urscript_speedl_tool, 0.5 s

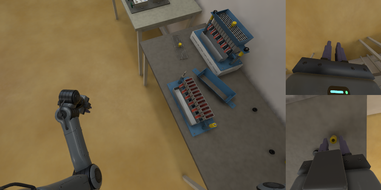R 854 827 -100, 32 94 12, 35 0 -94, 38. L -332 760 202, 0 100 0, 17 0 99, 17. Base. Camera 867, 0 93 36, 100 0 0

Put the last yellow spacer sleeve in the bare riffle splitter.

speedl(in_tool([-0.001, 0.001, 0.019, 0.00, 0.00, 0.00]), a=5) # right
rq_move(210) # right
speedl(in_tool([0.000, 0.000, 0.000, 0.00, 0.00, 0.00]), a=5) # left
rq_move(209) # left
set_base([0.000, 0.000, 0.000])
